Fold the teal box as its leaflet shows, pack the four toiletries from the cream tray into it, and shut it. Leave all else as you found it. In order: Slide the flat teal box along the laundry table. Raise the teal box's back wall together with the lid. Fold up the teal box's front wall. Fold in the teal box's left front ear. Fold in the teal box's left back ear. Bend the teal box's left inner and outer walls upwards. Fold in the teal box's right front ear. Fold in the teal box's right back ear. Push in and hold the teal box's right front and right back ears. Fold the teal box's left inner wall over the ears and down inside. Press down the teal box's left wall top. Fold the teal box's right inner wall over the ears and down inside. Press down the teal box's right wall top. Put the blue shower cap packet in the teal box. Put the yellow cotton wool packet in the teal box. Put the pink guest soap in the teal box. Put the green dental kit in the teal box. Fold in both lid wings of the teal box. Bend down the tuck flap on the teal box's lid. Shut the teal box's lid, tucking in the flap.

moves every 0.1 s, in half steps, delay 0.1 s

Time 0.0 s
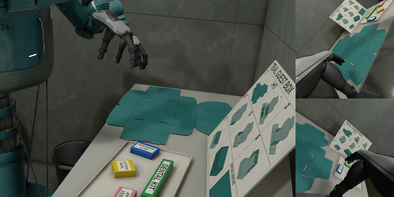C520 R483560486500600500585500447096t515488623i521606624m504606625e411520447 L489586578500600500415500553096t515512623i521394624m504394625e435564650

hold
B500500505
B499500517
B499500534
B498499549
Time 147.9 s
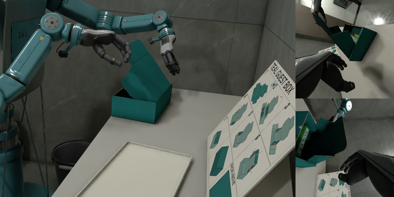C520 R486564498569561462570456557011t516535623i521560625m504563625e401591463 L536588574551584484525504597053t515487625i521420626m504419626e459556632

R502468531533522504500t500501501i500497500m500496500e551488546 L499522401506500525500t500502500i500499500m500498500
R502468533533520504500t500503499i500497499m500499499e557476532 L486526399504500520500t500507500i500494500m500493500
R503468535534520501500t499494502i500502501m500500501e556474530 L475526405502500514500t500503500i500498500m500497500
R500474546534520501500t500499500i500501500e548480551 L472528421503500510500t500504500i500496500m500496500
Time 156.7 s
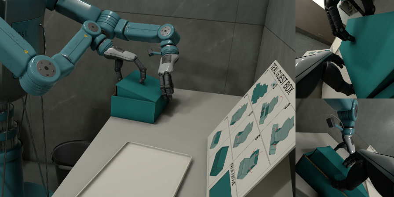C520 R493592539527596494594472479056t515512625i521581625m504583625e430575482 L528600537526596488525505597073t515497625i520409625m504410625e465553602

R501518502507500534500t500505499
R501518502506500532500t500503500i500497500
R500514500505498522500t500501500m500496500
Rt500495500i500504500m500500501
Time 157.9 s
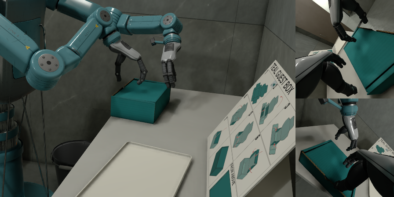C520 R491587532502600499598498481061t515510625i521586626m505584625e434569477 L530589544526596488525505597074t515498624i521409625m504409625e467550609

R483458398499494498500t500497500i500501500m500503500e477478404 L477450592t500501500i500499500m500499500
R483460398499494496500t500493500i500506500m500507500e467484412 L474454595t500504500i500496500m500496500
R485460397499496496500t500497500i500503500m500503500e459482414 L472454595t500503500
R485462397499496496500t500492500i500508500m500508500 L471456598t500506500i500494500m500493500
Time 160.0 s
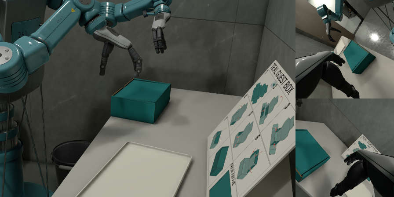C520 R485571492508600499599492488089t515495625i521598626m504598626e421559442 L520569581526596488525505597094t515507624i521399625m504399625e460548640

done
